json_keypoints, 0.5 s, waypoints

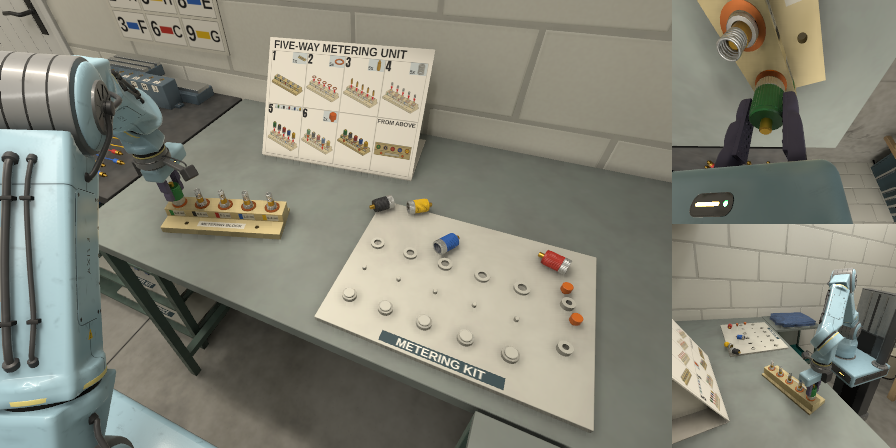R 535 313 77, 1 0 -100, -98 -20 -1, 29. Base. Camera 118 -313 599, 63 33 -70, 42 -91 -5
{"arm": {"points": [533.8, 312.6, 197.4, 558.5, 317.5, 77.6, 511.0, 307.6, 77.2]}, "base": [0.0, 0.0, 0.000]}

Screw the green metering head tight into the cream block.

{"arm": {"points": [539.8, 325.9, 197.3, 553.8, 310.9, 77.3, 529.2, 342.8, 77.2]}, "base": [0.0, 0.1, 0.000]}
